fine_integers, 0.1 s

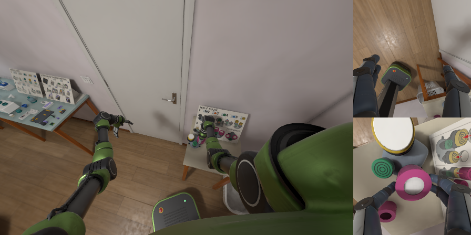R 507 -381 892, 9 -10 -99, 69 -71 14, 60, tips 0 -38 144, 12 40 146, -12 40 146. L 717 222 1031, 5 0 -100, 55 -84 3, 126, tips 0 75 145, 12 -74 147, -12 -74 147. Base. Camera 106 -22 1832, 59 -19 -79, -30 -95 0
50713,-38075,89176,27893,11314,743,6032,0,-3752,14405,1151,4024,14620,-1152,3955,14622,71653,22231,103071,29947,8920,685,12610,0,7517,14544,1152,-7408,14654,-1151,-7408,14654,0,0,0

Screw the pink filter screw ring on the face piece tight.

50651,-38272,88949,28079,10923,729,4552,0,-209,13336,1152,926,13936,-1151,963,13937,71711,22146,103051,29958,8921,673,12610,0,7520,14542,1151,-7410,14652,-1152,-7410,14652,-6,-14,-7
